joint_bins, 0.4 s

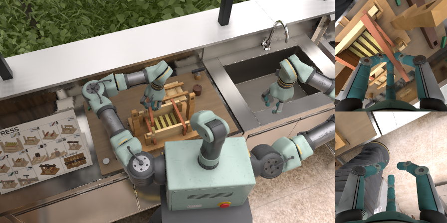R joints 137 71 -111 127 -108 125 -41, 327 -345 305, -1 0 -100, -60 -80 0, 31, tips 0 -24 146, 20 12 146, -20 11 146. L joints 94 33 -88 111 -137 134 125, 447 177 190, -2 22 -97, -12 97 22, 9, tips 0 16 146, 7 -7 144, -8 -7 143. Torso joints 398. Base. Camera -394 163 1352, 57 -4 -82, -7 -100 0

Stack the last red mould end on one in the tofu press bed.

126 129 128 129 128 126 129 56 128 128 128 128 128 128 128 128 128 117 132 126 141 128 120 159 0 128 128 128 128 128 128 128 128 128 131 128 128 128
